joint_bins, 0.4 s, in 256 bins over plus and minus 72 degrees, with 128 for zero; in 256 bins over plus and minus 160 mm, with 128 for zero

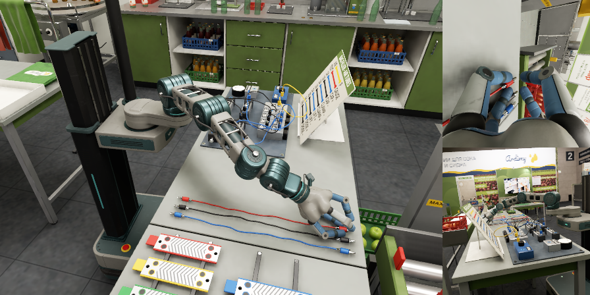R joints 8 40 76 39 -37 16 27, 820 -400 877, 82 -6 -57, 35 -73 58, 27, tips 0 -23 156, 24 0 157, 0 23 157, -23 0 156. Torso joints 568. Base. Camera 572 -1043 1584, -14 80 -59, 99 17 -1

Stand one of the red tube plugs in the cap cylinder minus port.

129 126 131 127 129 127 127 0 128 133 126 123 128 125 128 123 126 134 128 125 128 128 128 128
